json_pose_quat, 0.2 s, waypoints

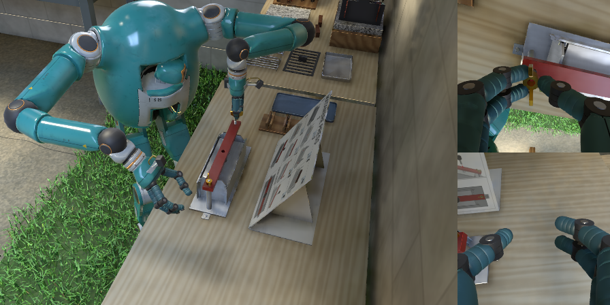R 655 -174 179, 60 52 -61, 65 -76 0, 45, tips 0 -31 146, 12 30 146, -12 31 146. L 374 160 160, 4 1 -100, 83 -56 2, 8, tips 0 13 144, 12 -12 146, -12 -13 146. Base. Camera 1399 -475 1066, -64 38 -67, 49 87 3
{"right": {"position": [0.655, -0.174, 0.179], "rotation": [0.155, -0.841, -0.313, -0.414], "gripper": 0.045, "thumb": [0.000, -0.031, 0.146], "index": [0.012, 0.030, 0.146], "middle": [-0.012, 0.031, 0.146]}, "left": {"position": [0.374, 0.160, 0.160], "rotation": [0.004, 0.884, 0.467, 0.019], "gripper": 0.008, "thumb": [0.000, 0.013, 0.144], "index": [0.012, -0.012, 0.146], "middle": [-0.012, -0.013, 0.146]}, "base": [0.000, 0.000, 0.000]}

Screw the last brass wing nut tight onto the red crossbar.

{"right": {"position": [0.655, -0.173, 0.179], "rotation": [0.153, -0.841, -0.315, -0.414], "thumb": [0.000, -0.032, 0.145], "index": [0.012, 0.031, 0.146], "middle": [-0.012, 0.030, 0.146]}, "left": {"position": [0.372, 0.156, 0.158], "rotation": [0.005, 0.884, 0.468, 0.017], "gripper": 0.000, "thumb": [0.000, 0.006, 0.141], "index": [0.012, -0.007, 0.144], "middle": [-0.012, -0.007, 0.144]}}
